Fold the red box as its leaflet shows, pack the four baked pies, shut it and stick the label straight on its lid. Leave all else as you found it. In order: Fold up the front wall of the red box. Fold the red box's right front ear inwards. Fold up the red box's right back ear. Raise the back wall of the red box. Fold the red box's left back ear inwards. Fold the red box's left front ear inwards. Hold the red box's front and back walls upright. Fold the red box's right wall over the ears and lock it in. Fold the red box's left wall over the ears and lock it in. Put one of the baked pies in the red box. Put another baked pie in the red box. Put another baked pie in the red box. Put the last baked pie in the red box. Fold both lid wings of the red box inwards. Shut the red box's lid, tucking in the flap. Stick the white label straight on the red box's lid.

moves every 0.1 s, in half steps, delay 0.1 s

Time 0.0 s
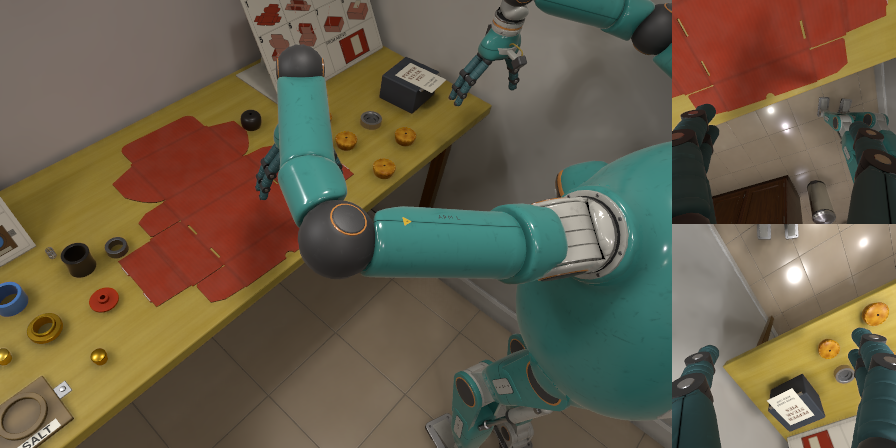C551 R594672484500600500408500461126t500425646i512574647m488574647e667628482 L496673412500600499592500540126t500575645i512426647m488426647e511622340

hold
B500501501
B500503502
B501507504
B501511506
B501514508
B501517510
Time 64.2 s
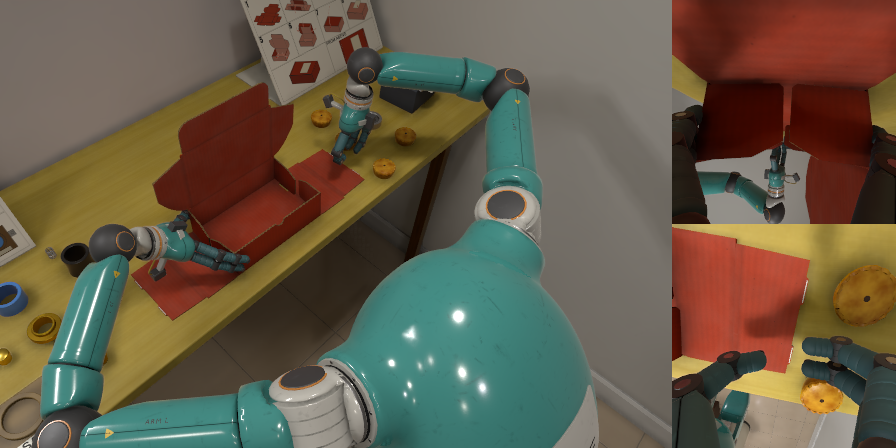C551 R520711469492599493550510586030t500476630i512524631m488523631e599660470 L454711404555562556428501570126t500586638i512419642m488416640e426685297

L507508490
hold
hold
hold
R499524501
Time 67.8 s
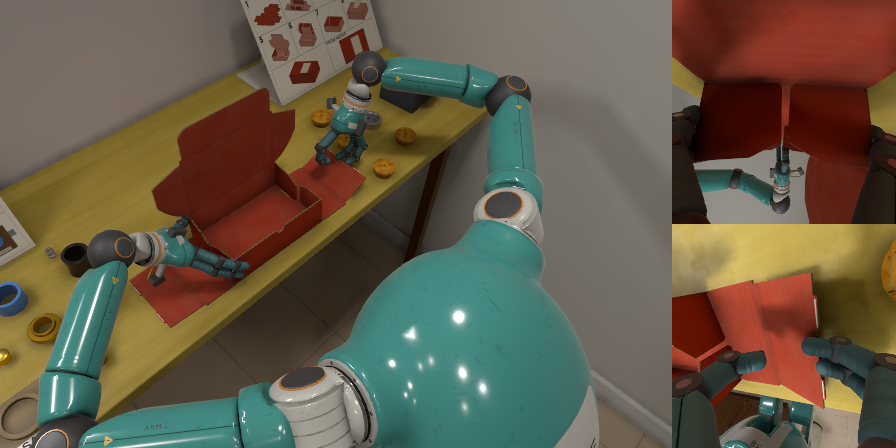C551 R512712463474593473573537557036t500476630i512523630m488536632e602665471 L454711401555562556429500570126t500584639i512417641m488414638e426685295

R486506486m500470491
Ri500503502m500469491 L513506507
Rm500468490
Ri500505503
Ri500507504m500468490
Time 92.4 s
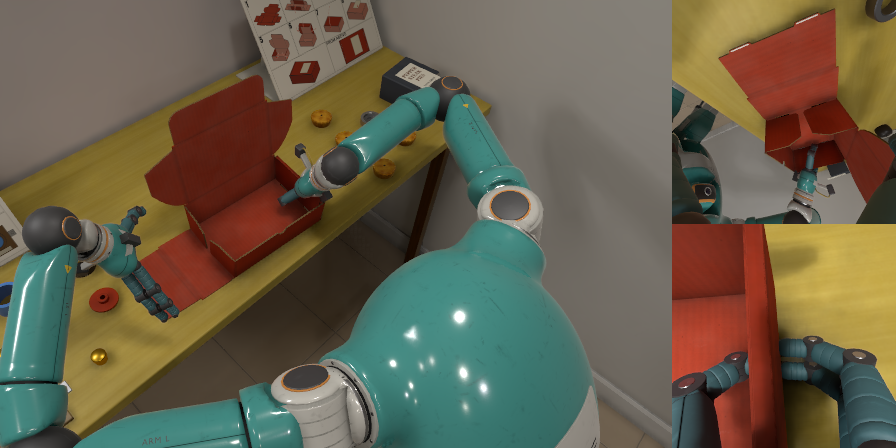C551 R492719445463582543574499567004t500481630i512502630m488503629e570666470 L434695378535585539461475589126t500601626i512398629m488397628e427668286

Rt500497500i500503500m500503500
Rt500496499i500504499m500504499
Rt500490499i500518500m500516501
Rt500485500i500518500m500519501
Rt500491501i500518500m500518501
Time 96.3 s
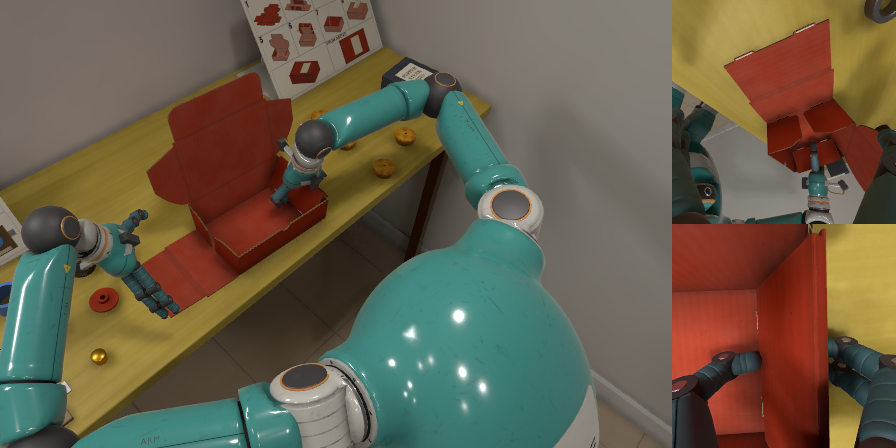C551 R491719443482595526571495570038t500472630i512527631m488527630e565663468 L434695378535585539461475589126t500592635i512408637m488408637e427668286

Lt500487508i500514507m500514507
hold
hold
hold
Rt500500499 L507498507494494503500t500491500i500509500m500509500
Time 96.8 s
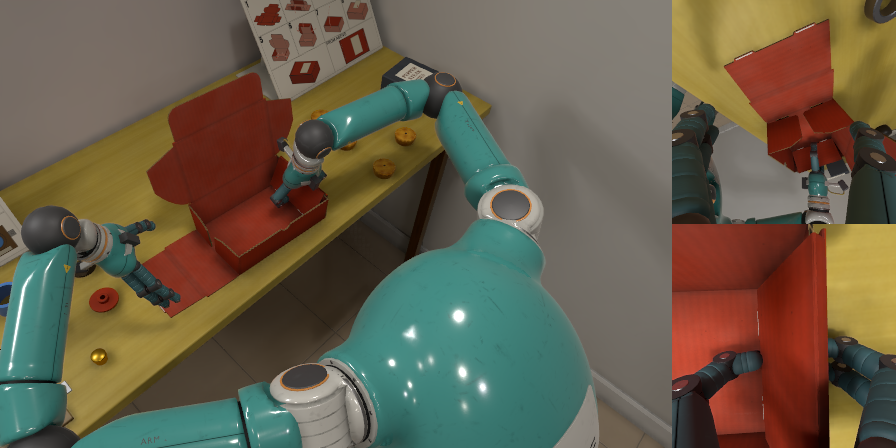C551 R491719443482595526571495570037t500472630i512527631m488527630e565663468 L434695378535585539461475589126t500575646i512426646m488426647e427668286

L513496516489490506500t500488500i500512500m500512500
L514496517486488508500i500512500m500511500
L514496517486486508500t500491499i500511499m500511499
L515494516486484508500t500493500i500511500m500511500
L515496516486486508500t500494500i500512500m500511500
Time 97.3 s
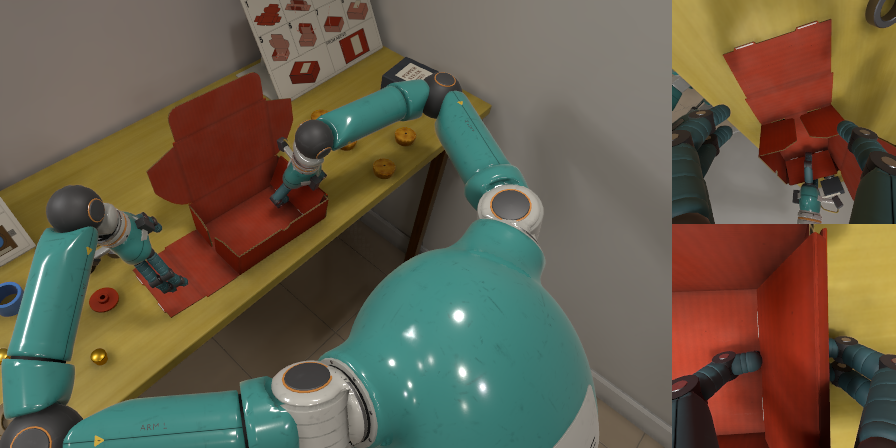C551 R491719443482595526571495570038t500472629i512527631m488527630e565663468 L437694382526591532453483587102t500561646i512442647m488442647e426667292

L514496517487486507500t500494500i500512500m500512500
L514496517487486507500t500493499i500512496m500512496
L515496516486486508500t500493499i500512491m500512492
L515496516486486508500t500492500i500513485m500513486
L514496517486486508500t500491498i500511488m500511488
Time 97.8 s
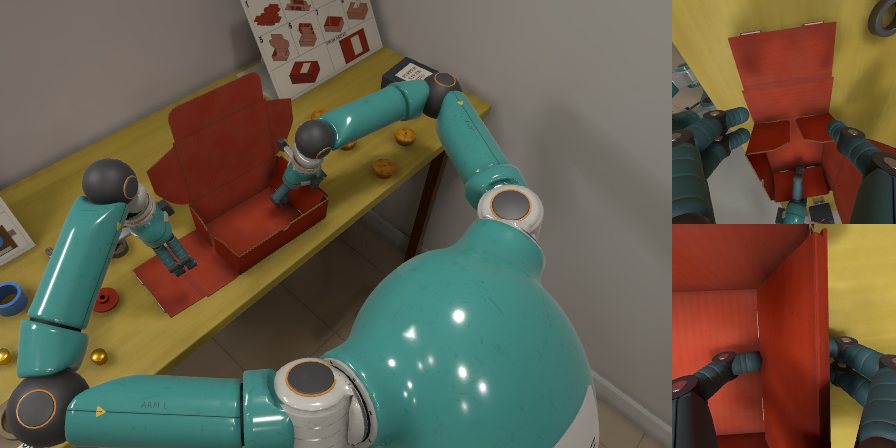C551 R491719443482595526571495570038t500472629i512527631m488527630e565663468 L441693386515596523443490581073t500551645i512461641m488461641e425665303

Rt500500501 L515496518487486507500t500490494i500504493m500504493
L518496521487488507500t500490490i500503497m500503496
L520496523486488508500t500490487i500501499e505480551
L523498526487488507500t500490494i500501499m500501499e507474544
L527500527490490504500t500491500i500507498m500507498e508476542
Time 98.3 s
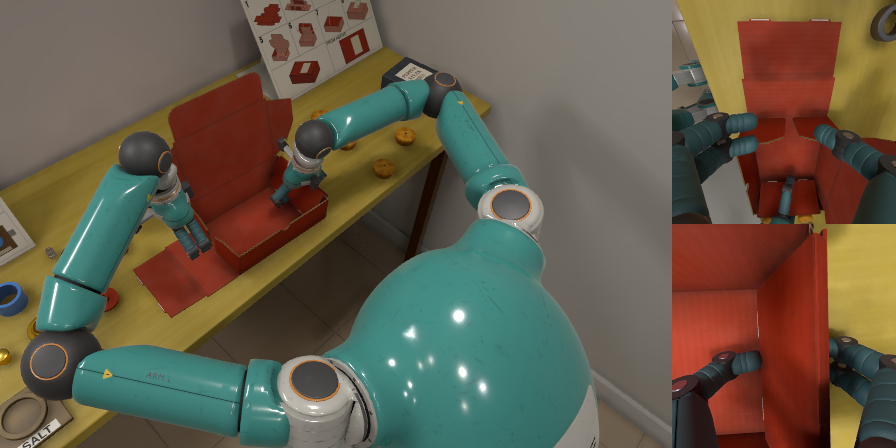C551 R491719443482595526571495570038t500472630i512527631m488527630e565663468 L445692391506599511434495575048t500535634i512470631m488470631e425662316

L528504528t500502501i500501500m500501500e508486540
L530504530499498501500t500501496i500499500
L530506530t500500496i500499500m500499500
Rt500500499 L530506530t500494497i500505498m500505498
L528506531t500501499i500499500m500499500
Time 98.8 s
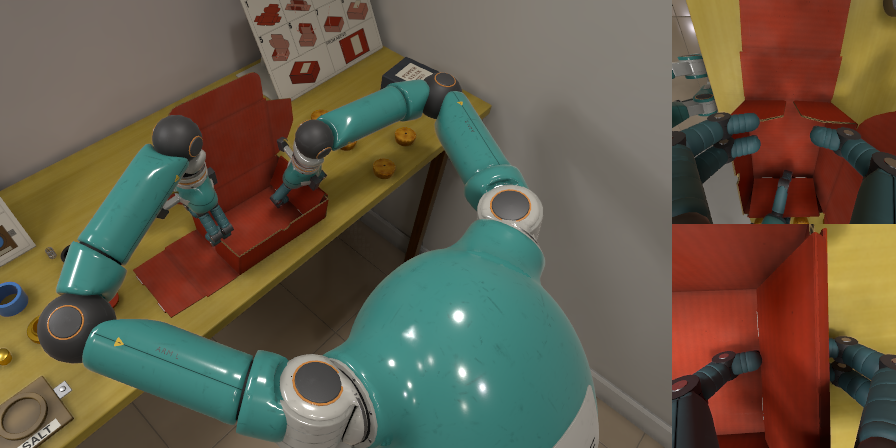C551 R491719443482595526571495570038t500472630i512527631m488527630e565664468 L453693399504600508431497572043t500532631i512471630m488472630e428658327

L530506530t500500499i500498501
L531506531
L530506530t500500499
L530506530
L525510528
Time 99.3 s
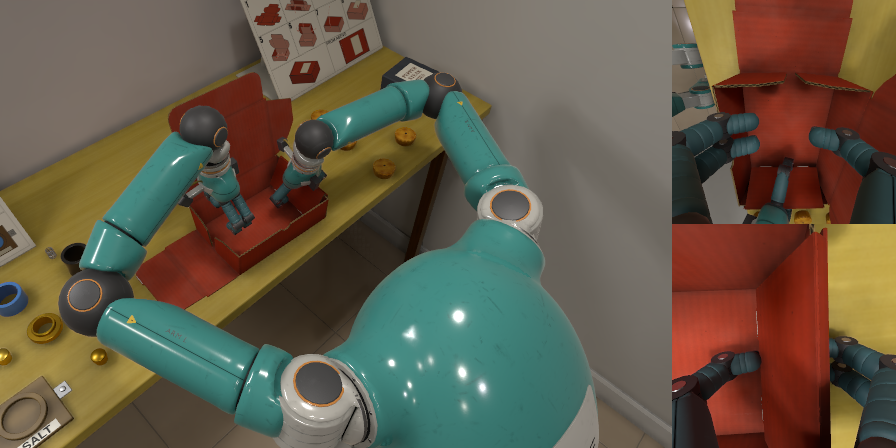C551 R491719443482595526571495570039t500471629i512527631m488527630e565664468 L461695408504600508431497572043t500531630i512471631m488471630e431659337

Rt500501500 L515534521
L504558513
L499570507
L497572506
L499568507
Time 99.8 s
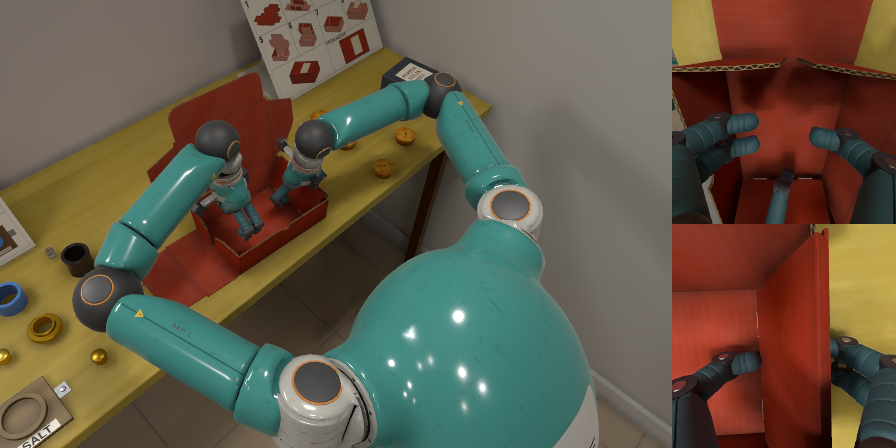C551 R491719443482595526571495570038t500472629i512528631m488527630e565664468 L464708412504600508431497572043t500531629i512470631m488471630e432664341

Rt500501500i500499500 L499560504
L499548501
L499538501
L500534500
L500534500
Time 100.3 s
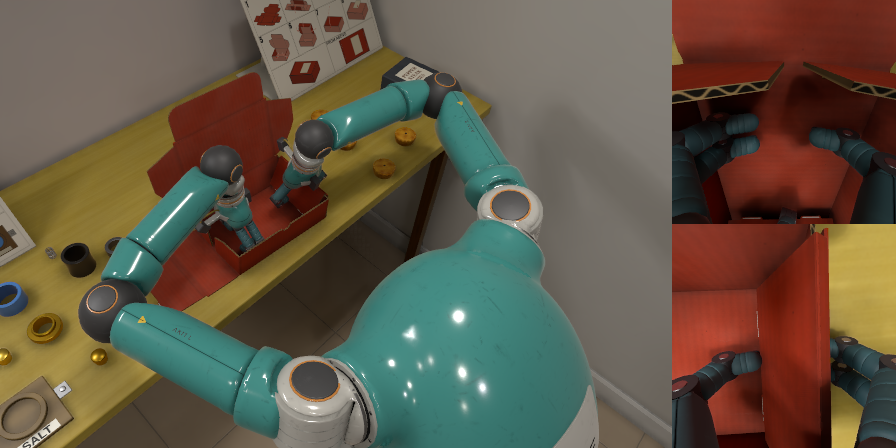C551 R491719443482595526571495570038t500472629i512527631m488527630e565664468 L463721413504600508431497572043t500531629i512471628m488471630e431672341

L499532501m500499501
Li500498505m500498503
Li500498506
Lt500500502i500497507
R497502506 L499530501m500497504
R493502513503500506500 L499534501i500496508m500497505
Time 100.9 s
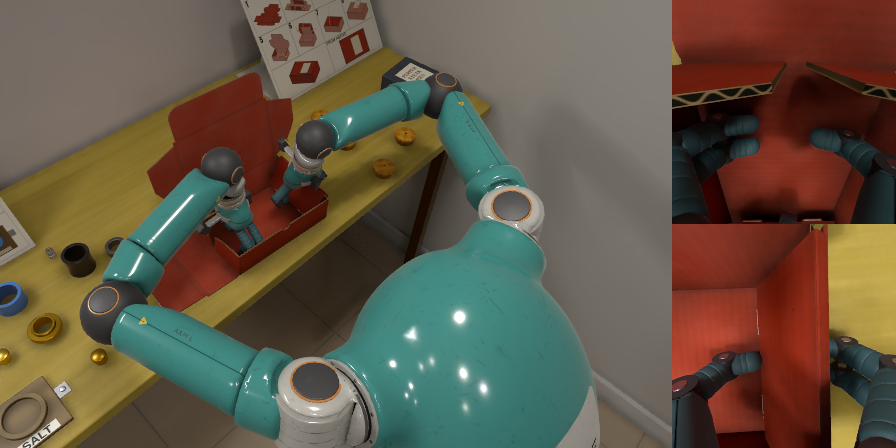C551 R491719443482595526571495570038t500472629i512527631m488527630e565664468 L464722413504600508431497572042t500531628i512471627m488471628e432673341

R489502520506500511500 L499538501t500499502i500496509m500496505
R487502524508500514500 Li500495509
R489504525508500514500 Lt500499502i500495509m500495505
R487504524508500514500 Li500494509m500495505
R487504524507500513500i500496500m500496500 Li500494510m500495505
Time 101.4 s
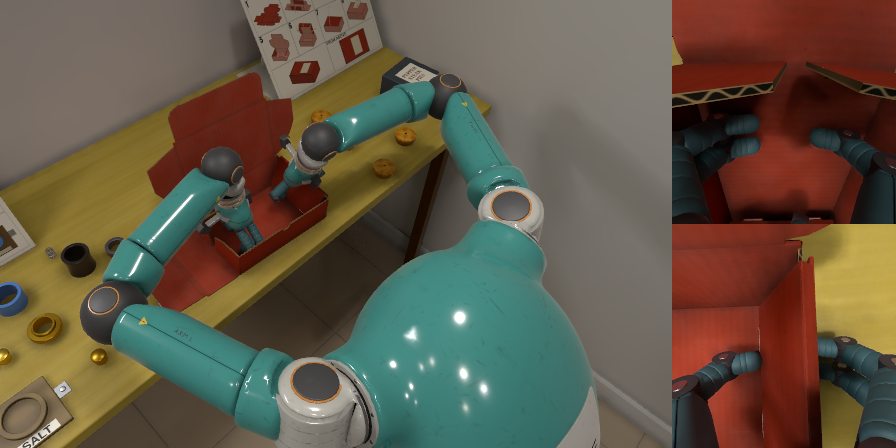C551 R489719447472591531572498570038t500472630i512527631m488527630e568665469 L464721413504600508431497572042t500531629i512471628m488472629e432673341

R493502518503500508500t500500499i500495500m500495500 Li500493510m500494505
R500502511501500504500t500500499i500495500
R500502508501500504500t500501500i500495500m500495500 L499542501i500492510m500493505
R501502507i500495500m500495500
R497502503i500495500m500495500 L497502503500500500500t500499502i500492511
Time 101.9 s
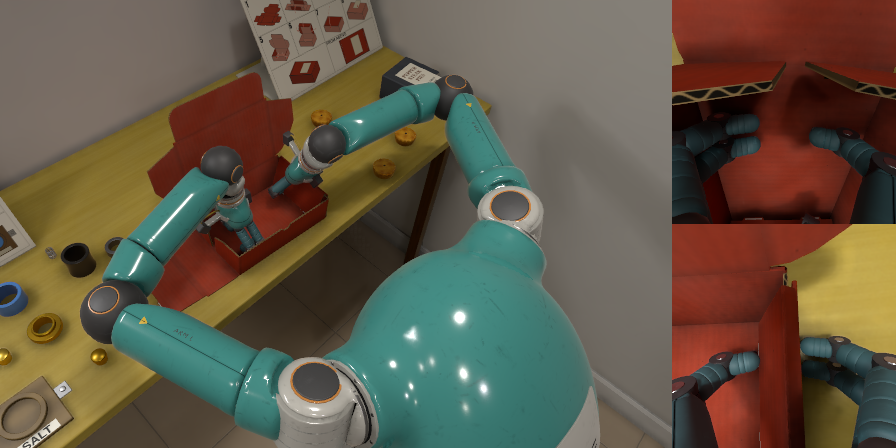C551 R487719450465587534572501570035t500470629i512522631m488522630e571666470 L464721413504600507431497572042t500531630i512471628m488472630e432673341

Ri500495500m500495500 Lt500499501m500493505
Ri500495500m500495500 Lt500499500m500497502
Ri500495500m500495500 Lt500500499i500494505m500504498
Rt500504499i500499499m500500499 Lt500500499i500493504m500505497
Rt500509497i500497498m500498498 L500516500i500493503m500505496
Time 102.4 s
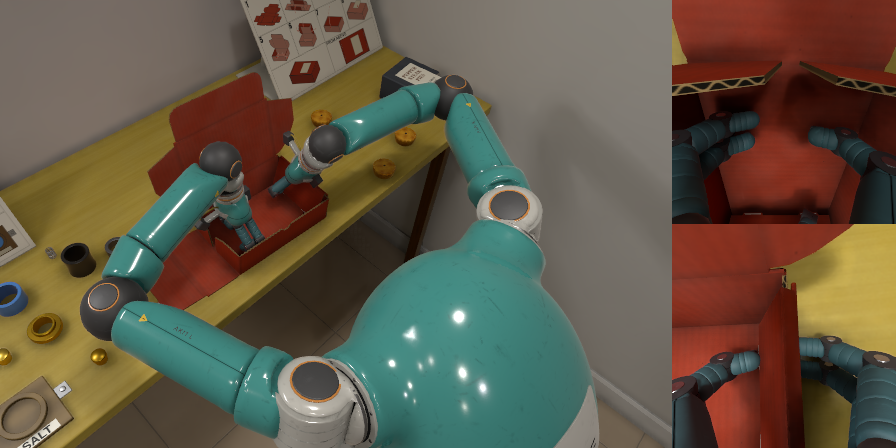C551 R487719451465587534572501570029t500470630i512516631m488516631e571666470 L463719413504600507431498572044t500530631i512470634m488466634e432672341

R500500500t500515494i500492495m500493496 L500522500t500500499i500493502
R503498503497500500500t500520490i500486492m500487493 L500528500m500501499
Rt500519490i500485491m500486492 L500532500i500494503
R503496503499498501500t500519490i500484491m500484492 L500534500i500494504
R501496501499498501500i500484492 L499532501
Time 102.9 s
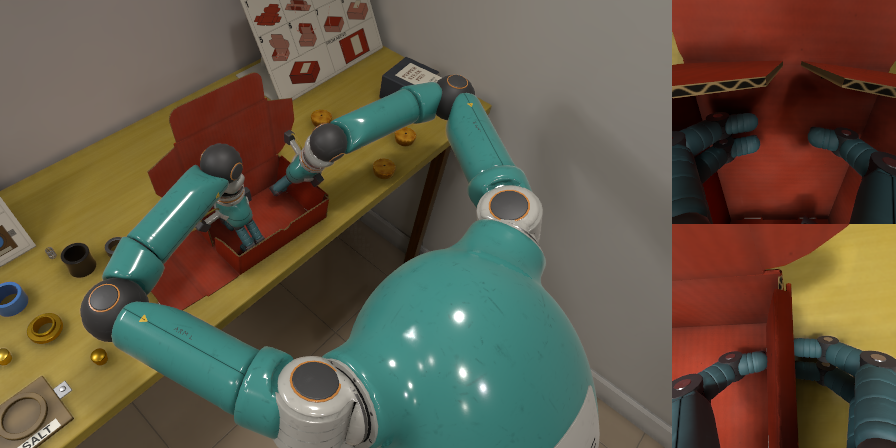C551 R488719451465588533572502570018t500478629i512513629m488513629e572666470 L464721413504600507431498572042t500530629i512470629m488471631e432672341

Rt500518490i500484492m500485493 Li500494507
Rt500519489i500484492m500484492 L497530500
Rt500519488i500484491 Li500494508
Lt500501501m500499502
Li500493509
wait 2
R499498501496500504500 L497532500i500493510
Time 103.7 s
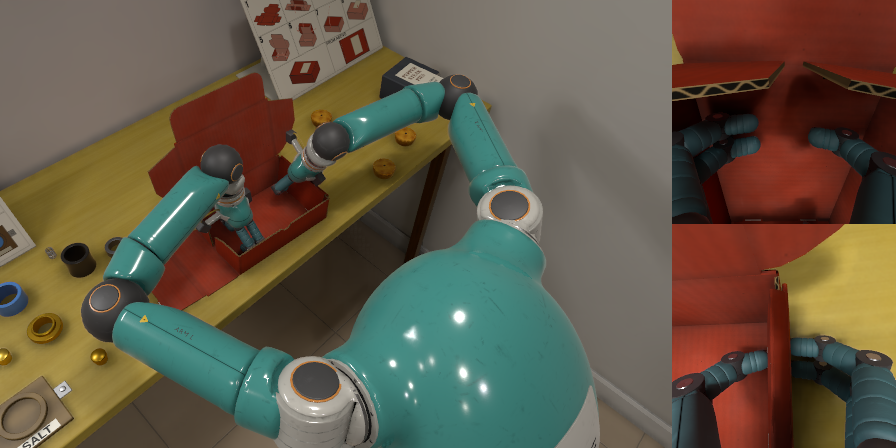C551 R488719451464588532571503570015t500479631i512512631m488512631e573666470 L464721413504600506431498572042t500530629i512471628m488472630e432673341

R500496503490500510500 L497536500m500498503
R501496504489500511500 L499538501
R501496504490500510500 L496540501i500492511m500497503
R500496503493500507500 L496542501
hold
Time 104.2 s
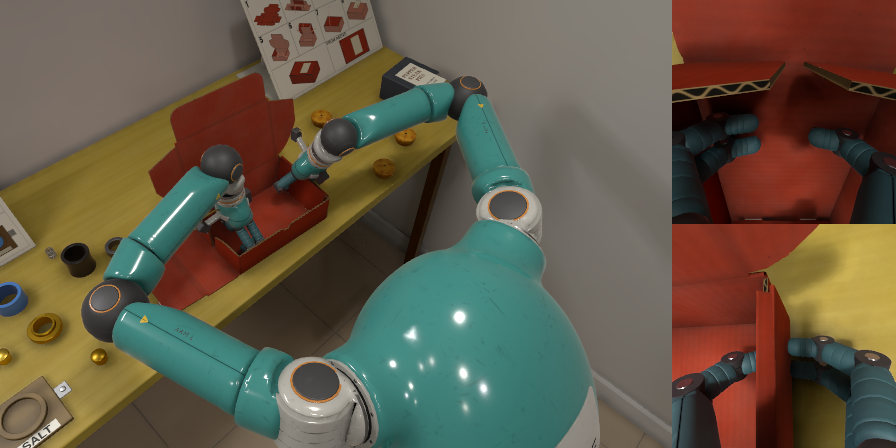C551 R489719451457587525570514570015t500479631i512510631m488512631e579667471 L464721413505600507431498572042t500530629i512471628m488472630e432673341

Rt500520486
Lm500496503
hold
Lt500501501
Li500493511
Lm500495504
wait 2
R499494504493500501500
R500492506489500503500 Lm500494504
R500492506487500501500
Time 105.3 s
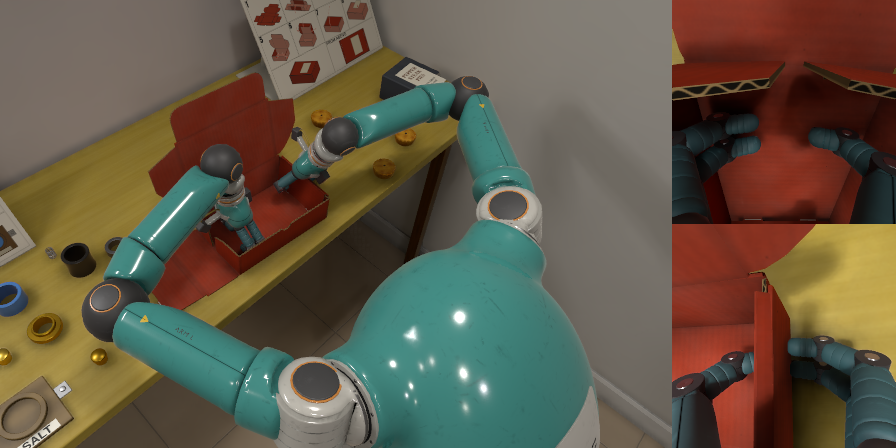C551 R489718451457587524570515570015t500479631i512510631m488512631e580667471 L464721413505600506431499572042t500530630i512471629m488472630e432673342

R503494506487500501500 Li500493510
R503494506486500503500
R501492507487500501500t500521485i500487492 Lm500493504
R501492507490500501500
hold
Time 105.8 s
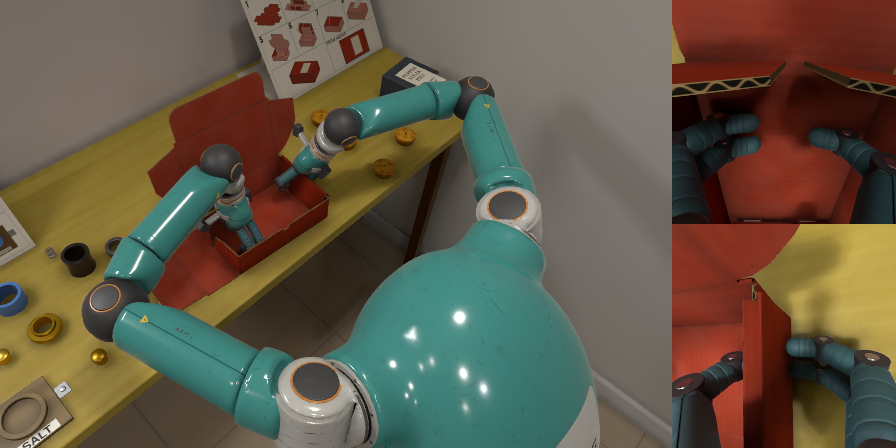C551 R489718451457589515569522569015t500478632i512510630m488512631e583667472 L464721413505600506431499572042t500530630i512471629m488472630e432673342

hold
R500500506503502494500t500517489i500490495m500488493 Lm500492504
R497504503507500487500t500506497i500496499m500496498
R494504503509500486500t500499500i500501500m500501500
R494504500509500486500t500498500i500502499m500502500
